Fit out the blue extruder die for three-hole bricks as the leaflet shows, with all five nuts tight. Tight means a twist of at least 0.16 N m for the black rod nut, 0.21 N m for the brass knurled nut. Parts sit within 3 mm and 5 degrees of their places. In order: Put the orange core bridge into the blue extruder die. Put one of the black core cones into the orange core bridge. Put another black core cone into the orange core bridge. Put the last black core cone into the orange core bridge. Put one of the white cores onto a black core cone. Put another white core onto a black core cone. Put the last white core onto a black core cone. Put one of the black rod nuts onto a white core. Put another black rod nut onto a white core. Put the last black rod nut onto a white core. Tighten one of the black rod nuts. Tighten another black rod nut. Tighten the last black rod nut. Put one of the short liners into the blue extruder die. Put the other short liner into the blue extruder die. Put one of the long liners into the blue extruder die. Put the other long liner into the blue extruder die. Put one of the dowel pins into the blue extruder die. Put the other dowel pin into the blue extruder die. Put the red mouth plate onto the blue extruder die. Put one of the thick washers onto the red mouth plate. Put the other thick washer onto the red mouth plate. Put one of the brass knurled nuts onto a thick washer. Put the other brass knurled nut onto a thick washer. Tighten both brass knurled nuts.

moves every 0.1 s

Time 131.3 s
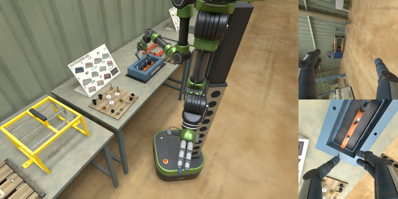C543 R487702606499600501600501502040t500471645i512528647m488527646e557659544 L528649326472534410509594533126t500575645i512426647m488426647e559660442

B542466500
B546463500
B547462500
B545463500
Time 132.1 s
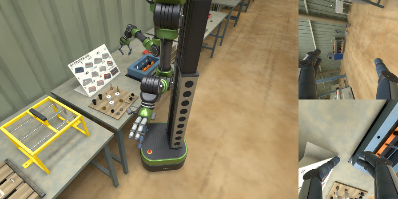C543 R446704633500600500600500502040t500471645i512528647m488527646e521659568 L487648354472534410510594532126t500575645i512426647m488426647e523660467

hold
hold
hold
hold
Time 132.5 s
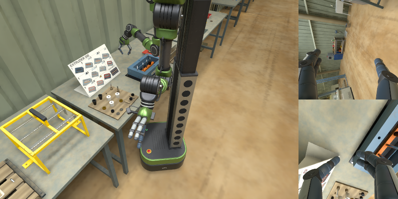C543 R447703633500600500600500502040t500471645i512528647m488527646e520659569 L488648354472534410509594533126t500575645i512426647m488426647e522660467

hold
hold
hold
hold
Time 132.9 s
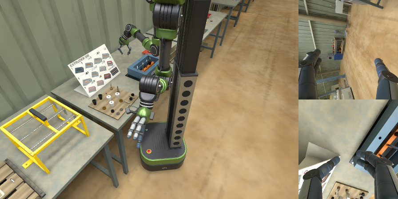C543 R446703634500600500600500502040t500471645i512528647m488527646e520660570 L487648354472534410510594532126t500575645i512426647m488426647e522660467

hold
hold
hold
hold
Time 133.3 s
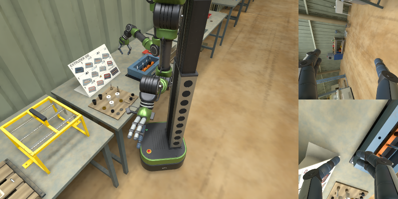C543 R446703633500600500600500502040t500471645i512528647m488527646e520659570 L487648354472534410510594533126t500575645i512426647m488426647e522660467

hold
R498495494500498500500
R495489484500495500500
R490488467500490500500
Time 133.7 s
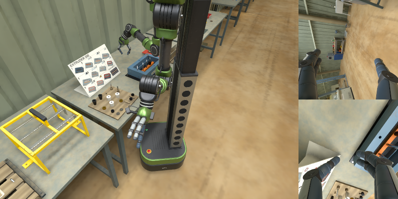C543 R445702632500600500600500504040t500471645i512528647m488527646e520659569 L487648354472534410510594533126t500575645i512426647m488426647e522660467

R485491452500486500500
R481495441500483500500
R480496436499482500500
R479497435499481500500
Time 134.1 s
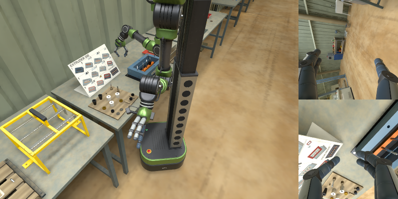C543 R439699614500600501598499521040t500471645i512528647m488527646e525659569 L487648354472534410510594533126t500575645i512426647m488426647e522660467

R479498435499481501500
R479500435499481501500
R479502434499481501500
R478503434499481500500
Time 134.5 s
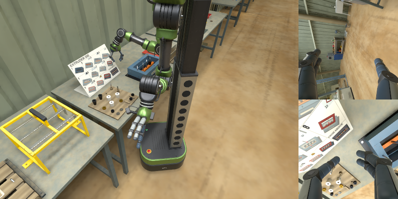C543 R431699592500600501591499542040t500471645i512528647m488527646e528659573 L487648354472534410510594533126t500575645i512426647m488426647e522660467

R478505434499480500500
R478507435499480500500
R478509435498481500500
R478510435498481500500
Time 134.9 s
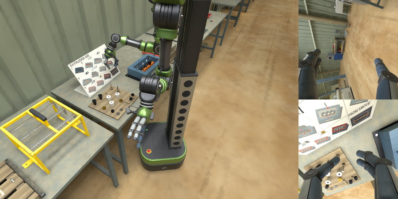C543 R423701570500600501579499562040t500471645i512528647m488527646e522660578 L487648354472534410510594533126t500575645i512426647m488426647e522660467

R479512435499481501500
R479514436499481501500
R479516436499481501500
R479517437499481500500
